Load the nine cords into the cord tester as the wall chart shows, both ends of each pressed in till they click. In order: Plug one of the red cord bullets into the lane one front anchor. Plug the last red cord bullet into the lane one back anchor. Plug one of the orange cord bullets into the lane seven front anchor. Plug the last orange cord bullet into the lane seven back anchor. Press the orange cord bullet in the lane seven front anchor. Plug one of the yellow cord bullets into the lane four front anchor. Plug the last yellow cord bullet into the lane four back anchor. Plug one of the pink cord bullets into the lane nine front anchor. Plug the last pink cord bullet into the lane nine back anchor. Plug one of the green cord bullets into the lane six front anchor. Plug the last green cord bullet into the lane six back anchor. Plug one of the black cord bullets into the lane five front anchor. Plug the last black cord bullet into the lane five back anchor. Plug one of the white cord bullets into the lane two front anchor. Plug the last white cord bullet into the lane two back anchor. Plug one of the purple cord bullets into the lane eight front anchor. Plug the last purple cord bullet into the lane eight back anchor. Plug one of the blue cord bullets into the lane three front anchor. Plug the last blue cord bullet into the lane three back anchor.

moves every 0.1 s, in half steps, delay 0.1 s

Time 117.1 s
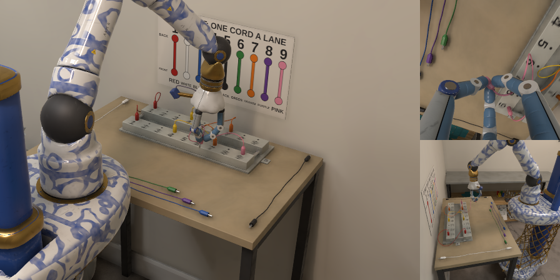C530 R506708623491600502551503586007t500488644i511505644m491505644e452595601

R589496533534448493500
R584498551534448497500
R578500565534450499500t500516491i477488484m522488484
R573500576532452503500
R567500578528458505500
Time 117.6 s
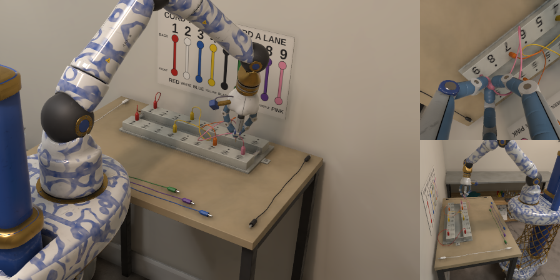C530 R529708634488596527505474596007t500488644i511505644m491505644e473601595

R563504578524464505500e572590509
R552510570518476503500e559590514
R542520561512486504500
R529532541
R517542523
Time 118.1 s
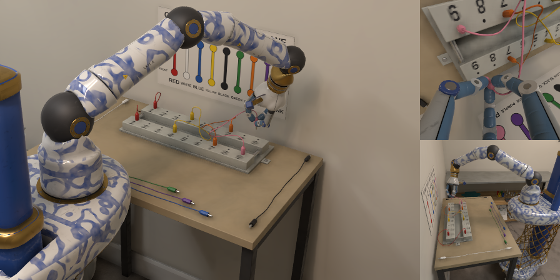C530 R544709653474589537480458588007t500488644i511505644m491505644e491624597

R506538512
R500528504
R498516502
hold
R500500500
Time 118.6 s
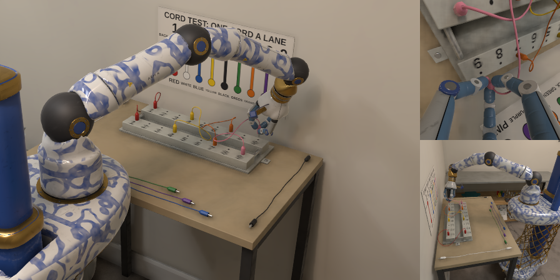C530 R546718656473589538480456588007t500488644i511505644m491505644e494633599

hold
hold
hold
R502506502498498506500
R502510500498498510500
R502510500
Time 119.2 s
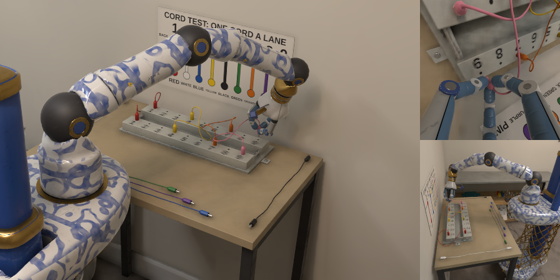C530 R546718656472588537480456588007t500488644i511505644m491505644e495635598

R500506500500500502500
R498510500
R500512500
R500508500
hold
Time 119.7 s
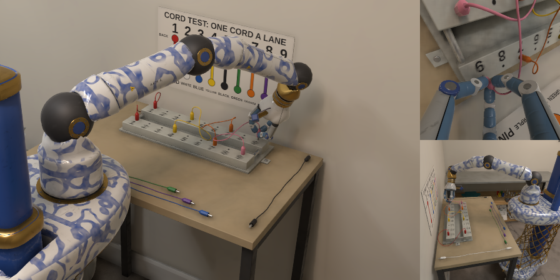C530 R546721656469588537481456588007t500489644i511505644m491505644e497639598

hold
hold
R500510500
R500518500
R500522502
R500524502
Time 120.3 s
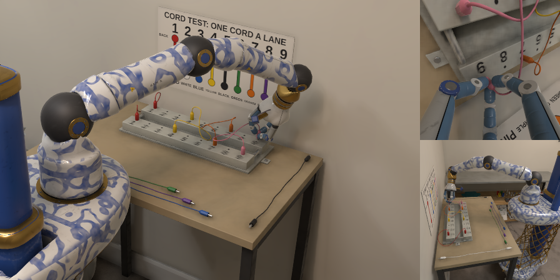C530 R546722656469588537481456588007t500489644i511505644m491505644e497640598

R498522502
R498516502
hold
hold
R500506502t500513493i478489486m519488486
R500500500t500504498i488495494m509494495
